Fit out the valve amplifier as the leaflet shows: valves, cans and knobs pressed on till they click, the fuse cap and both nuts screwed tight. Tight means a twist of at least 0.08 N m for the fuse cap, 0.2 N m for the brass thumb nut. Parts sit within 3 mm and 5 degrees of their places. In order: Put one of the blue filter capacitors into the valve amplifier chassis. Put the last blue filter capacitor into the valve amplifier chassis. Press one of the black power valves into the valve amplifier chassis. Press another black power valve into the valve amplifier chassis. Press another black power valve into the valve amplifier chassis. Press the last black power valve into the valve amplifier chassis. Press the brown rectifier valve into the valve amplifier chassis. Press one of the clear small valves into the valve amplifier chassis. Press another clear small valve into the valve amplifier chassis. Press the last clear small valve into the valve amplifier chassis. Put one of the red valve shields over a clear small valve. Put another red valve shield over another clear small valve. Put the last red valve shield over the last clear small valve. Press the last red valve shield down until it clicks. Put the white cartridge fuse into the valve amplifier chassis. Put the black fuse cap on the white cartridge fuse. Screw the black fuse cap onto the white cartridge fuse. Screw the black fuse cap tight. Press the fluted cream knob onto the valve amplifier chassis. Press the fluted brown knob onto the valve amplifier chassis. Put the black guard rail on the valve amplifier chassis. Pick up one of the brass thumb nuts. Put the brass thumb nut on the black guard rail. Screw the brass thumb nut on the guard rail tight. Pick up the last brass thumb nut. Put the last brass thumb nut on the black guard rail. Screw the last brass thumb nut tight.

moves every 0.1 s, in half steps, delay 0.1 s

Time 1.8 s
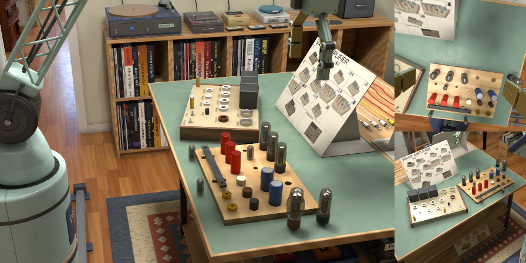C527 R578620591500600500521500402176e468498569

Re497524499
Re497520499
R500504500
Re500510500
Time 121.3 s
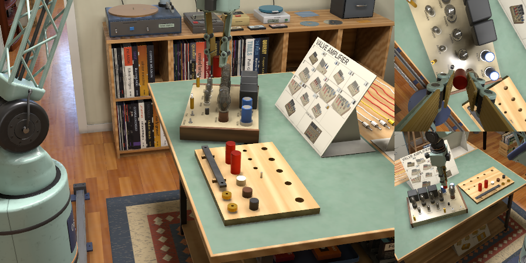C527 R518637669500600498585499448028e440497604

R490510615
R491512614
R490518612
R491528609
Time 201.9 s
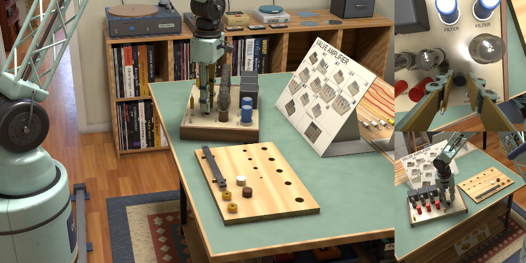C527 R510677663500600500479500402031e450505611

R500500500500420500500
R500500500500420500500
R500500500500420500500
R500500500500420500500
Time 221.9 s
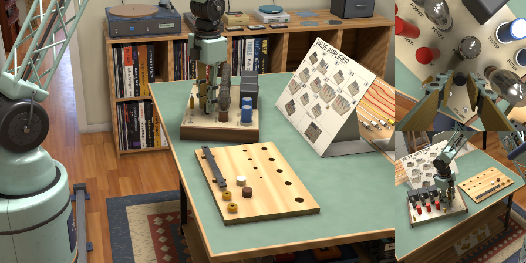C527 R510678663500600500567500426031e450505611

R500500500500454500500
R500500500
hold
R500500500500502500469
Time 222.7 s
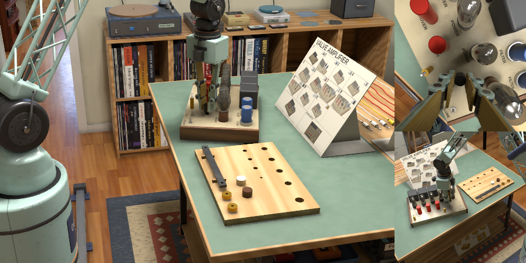C527 R510678663500600500581500441023e450505611

R500500500500534500500
R500500500500564500500
R500500500500580500500
R500500500500582500500
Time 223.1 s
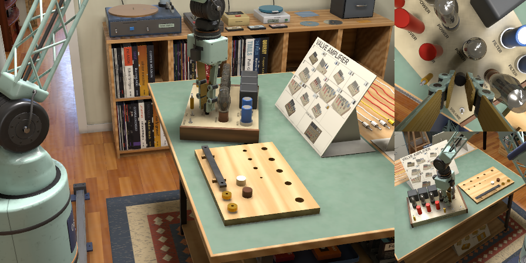C527 R510678663500600500551500414023e450505612

R500500500500580500500
R500500500500580500500
R500500500500582500500
R500500500500582500500
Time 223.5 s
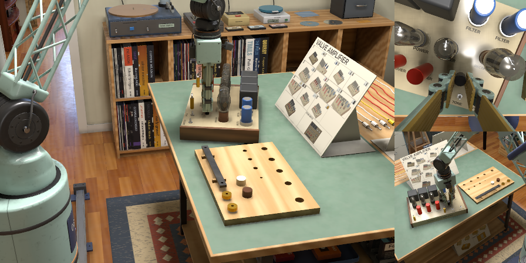C527 R510678663500600500491500400023e450505612

R502500499500582500500
R502500499500580500500
R499500498500580500500
R499500498500582500500
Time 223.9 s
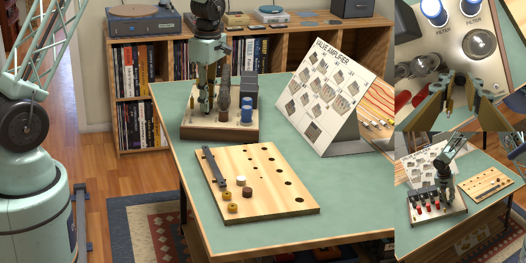C527 R510678663500600500436500423023e450505612

R499500498500582500500
R501500497500582500500
R499500498500582500500
R499500498500584500500
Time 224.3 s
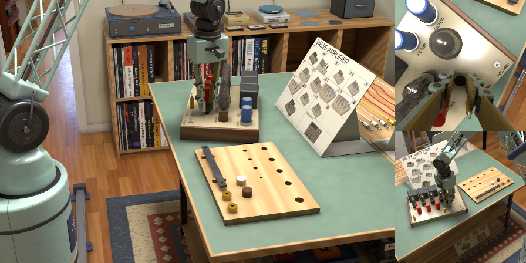C527 R510678663500600500406500466024e451505612

R500500500498584501500
R500500500498564501500
R499500503500534500500
R500500500
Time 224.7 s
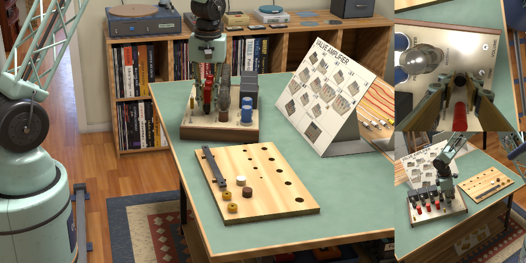C527 R510678663500600499402500518024e451505612

hold
hold
R500500500500500500510
R500500500500500500507
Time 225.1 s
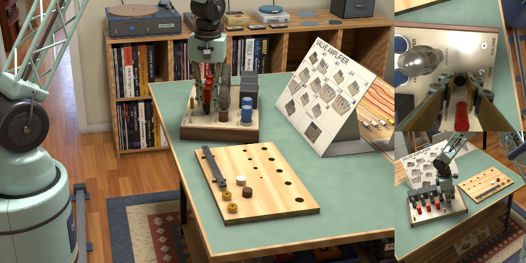C527 R510678663500600500402500518024e451505612

hold
hold
R500494500
R500484500
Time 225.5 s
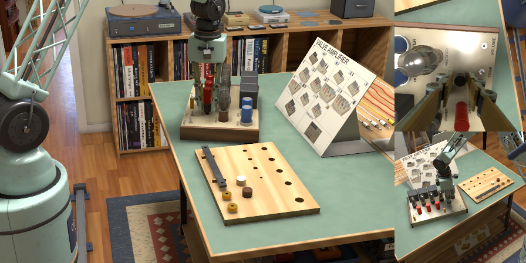C527 R510677663500600500402500518031e450505611

R500464500
R500444500
R499422498
R500406500
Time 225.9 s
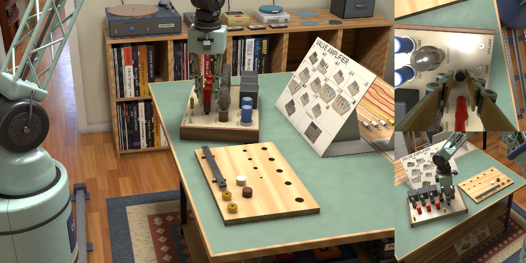C527 R510668663500600500402500518031e447502609

R501400497
R500408493
R507428474499498503500
R512452446499494503500
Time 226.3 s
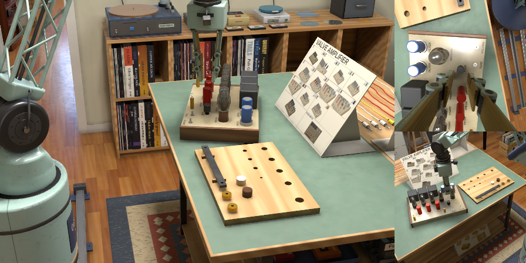C527 R510647660501600500402501518031e436494598

R519476420498484501500
R521496405498474501500
R522510396498468501500
R524518395498466501500
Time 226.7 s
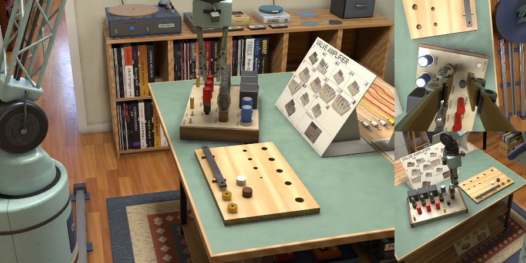C527 R515644641500600501400500501031e435491587

R522526396497466499500
R524530398496466498500
R521530397496466498509
R522530399494466499500
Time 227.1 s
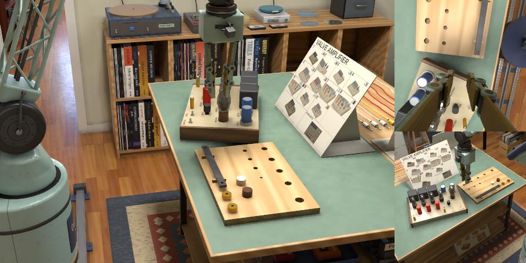C527 R519649622500600502402500478031e437490581

R521532397494466499500
R522532399496466498500
R521532397496466498500
R522534399494466499500
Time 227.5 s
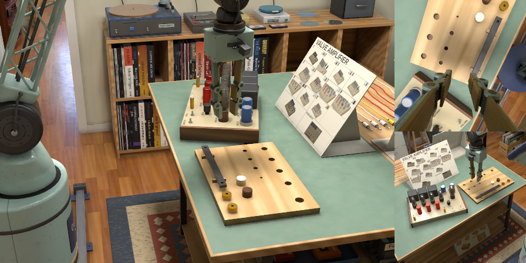C527 R524657597500600502413501451040e443491571

R522536399494468499500
R521540402496468498500
R520544403496468498500
R522548406494468499500
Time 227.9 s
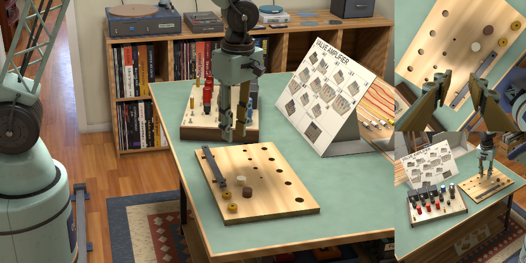C527 R529665577499600502427501431040e451493563

R519554416494476499500
R513556436494488499500
R507550460496494498500
R504538481
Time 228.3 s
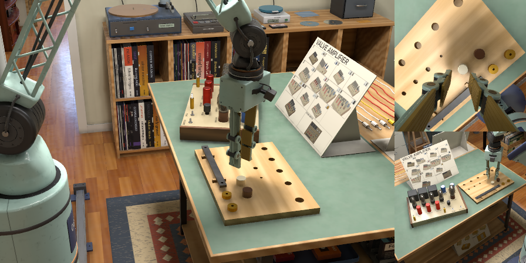C527 R532676562499600502436501423040e461498557

R500522493
hold
R500500500496502498500
hold
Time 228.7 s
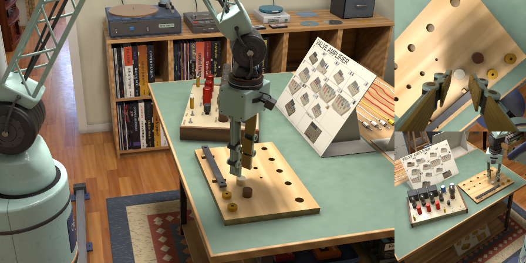C527 R532679562500600501436500423040e462499557

hold
hold
R501512502
R503524501
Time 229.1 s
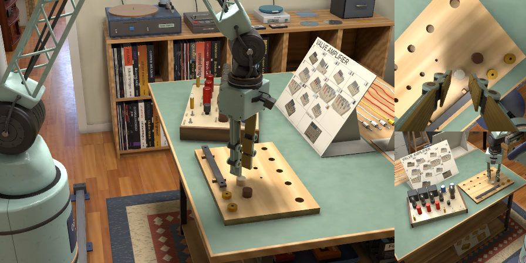C527 R532680562500600500436500423040e463499558

R503532501
R500532500
R500526500
R500518500
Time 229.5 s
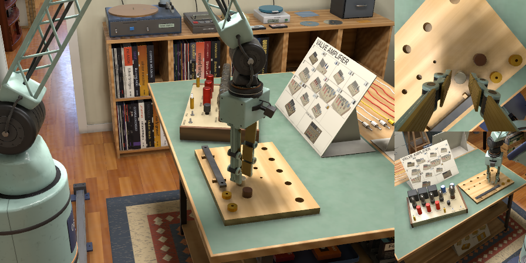C527 R532687562500600500436500423040e468503558

R500508500
hold
hold
R500500500500500500460
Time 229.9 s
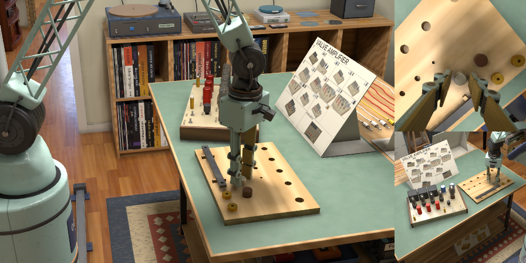C527 R532688562500600500436500423040e469503558

R500502500
hold
hold
hold
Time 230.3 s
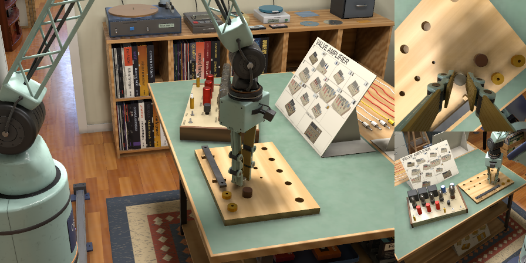C527 R532688562500600500436500423026e469503558

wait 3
R500490500
R499480503
R493476519
R486478540
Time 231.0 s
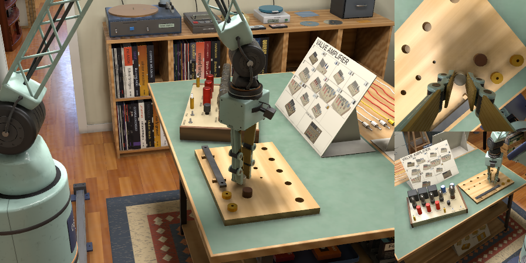C527 R532685562500600500436500423026e466501559

R478478565500498500500
R471476584501496502500
R468480596501496502500
R465480600504496502500
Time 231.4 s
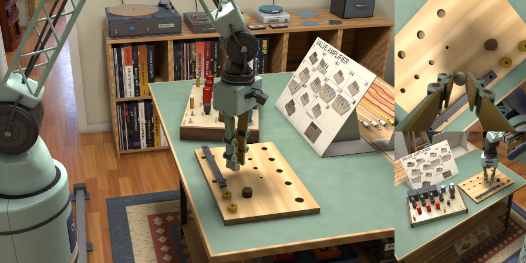C527 R527680577501600499437499422026e459498568

R464480601504494502500
R463482599504494502500
R465482600504496502500
R465482600505496504500
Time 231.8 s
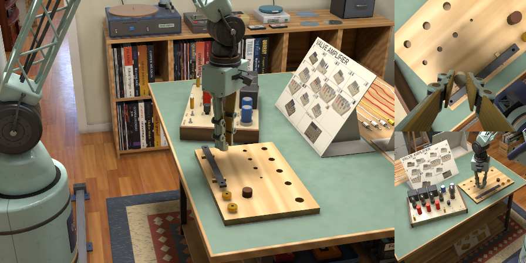C527 R519676599501600498440499420026e452496579

R465482600505494504500
R465482600506494501500
R464482601506496501500
R464482601504496502500
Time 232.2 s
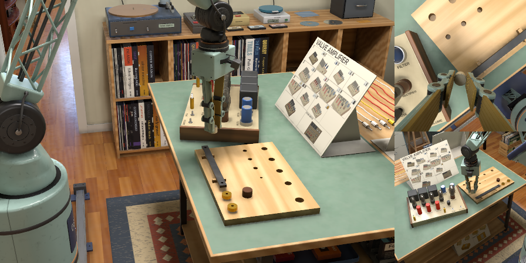C527 R513672617501600498442499418026e447495586

R465484600505494504500
R465486600505494504500
R466492601
R465496600504496502500
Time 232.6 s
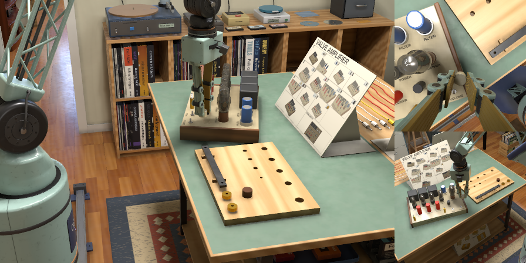C527 R504668641501600498446499416026e441496598

R468502589
R474510573
R485516546
R494520523
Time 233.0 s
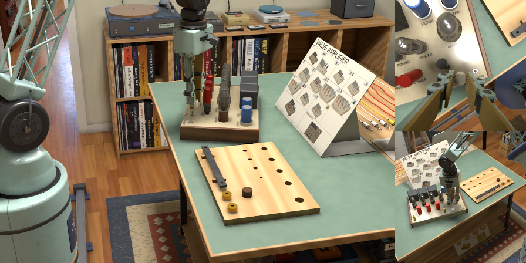C527 R498669659501600498447499415026e439498607

hold
hold
hold
hold
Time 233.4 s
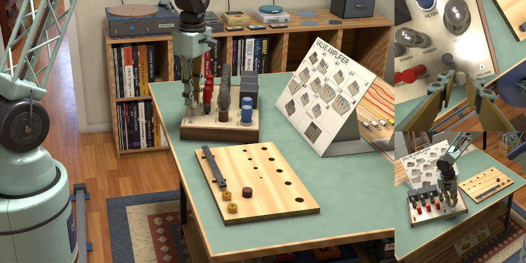C527 R498671660500600500447500415026e440499607

R500510500
R501518502
R501522502
R500520500
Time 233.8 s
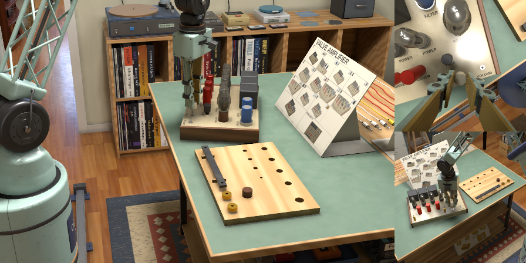C527 R498673661500600500447500415026e441499608

R499520498
R500518500
R500516500
R500514500
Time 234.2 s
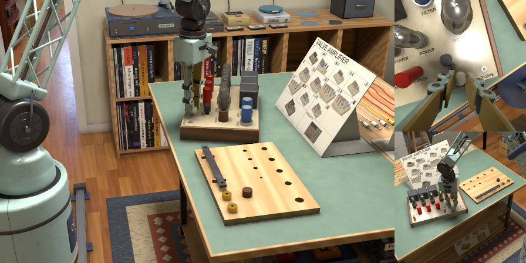C527 R498678661500600500447499415026e444502610

R500514500
R501514502
R503514501
hold
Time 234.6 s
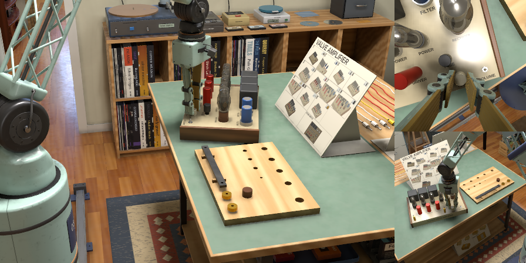C527 R498679661500600500447500415026e444502611

hold
R503506501
R501498502
R501496502
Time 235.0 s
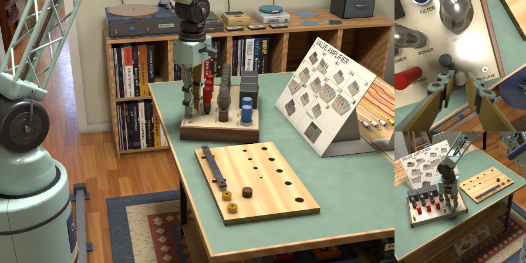C527 R498679660500600500447500415026e444502611

hold
hold
R503496501500500500510
hold
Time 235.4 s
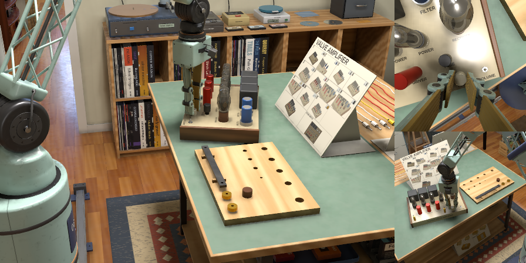C527 R498679661500600500447500415028e444502611

hold
hold
R500494500
R499484498
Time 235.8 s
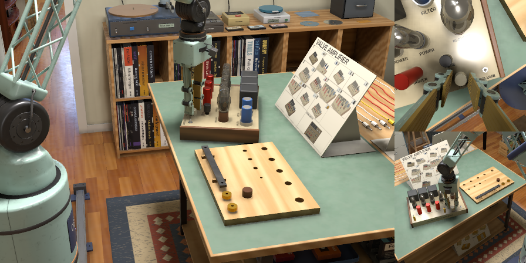C527 R498678661500600500447500415037e444502610

R499468498
R499454498
R504454488
R512470463
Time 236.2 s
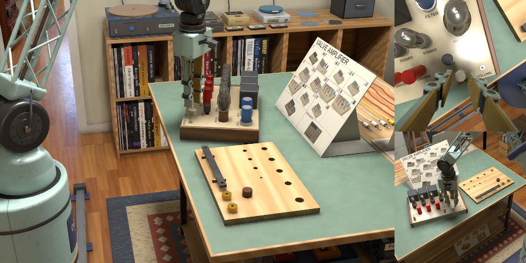C527 R498670660500600500447500415037e439498606

R521486438500498500500
R527494417500494500500
R531498405498492501500
R534504399498492501500
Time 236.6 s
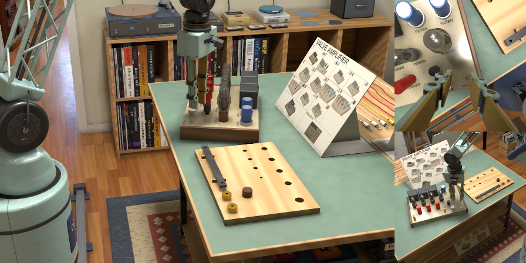C527 R503667646500600501450501414037e440495598

R534508399497492499500
R534508399497490499500
R534508399496490498500
R535510397494490499500
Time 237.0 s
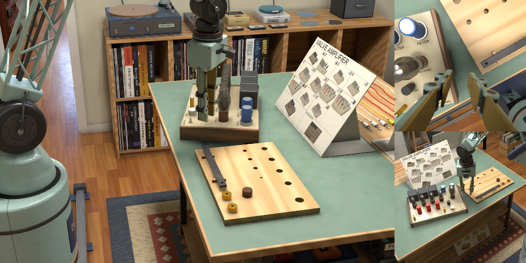C527 R510669624499600502456502410037e443494588

R532510397494492499503
R535512397494492499500
R532508397496490498500
R534510399496490498500
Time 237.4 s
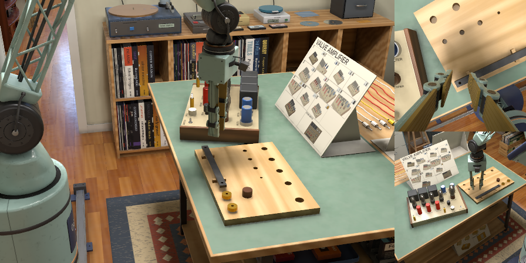C527 R518671600499600502463502407040e449494575

R534510399494490499500
R534510399493490497500
R534510399493492497500
R535512397494492499500
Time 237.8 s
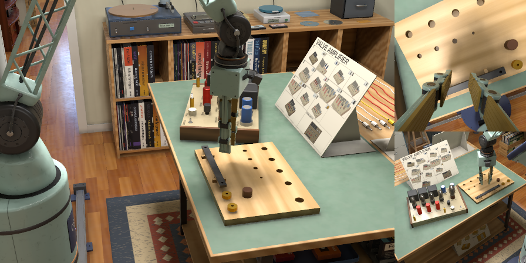C527 R525673578500600502469502405040e454495564

R536514399494490499500
R534514399494492499500
R531514405494494499500
R527518417
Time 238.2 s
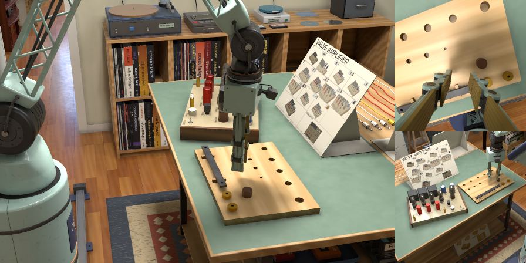C527 R532676556499600502475502403040e461498554

R520516439
R513514462
R508512483
hold
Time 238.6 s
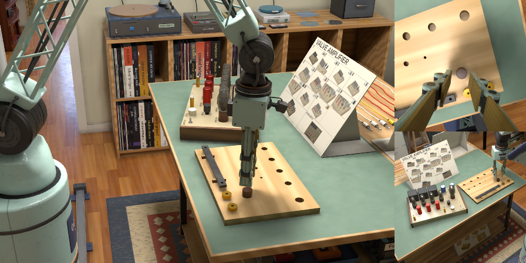C527 R535679547499600501475501403040e465500549

R500502500496498498500
hold
hold
R500510500
